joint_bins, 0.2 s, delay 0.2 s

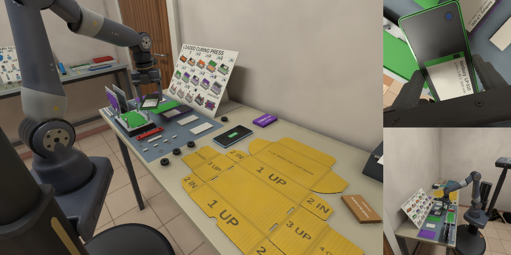R joints 43 20 95 0 65 -38, 345 -270 122, 0 -1 -100, -9 -100 1, 74. Torso joints 456. Base. Camera -473 -384 445, 86 -5 -51, -10 -99 -7

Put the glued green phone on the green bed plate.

112 121 139 130 124 98 157 128 128 128 128
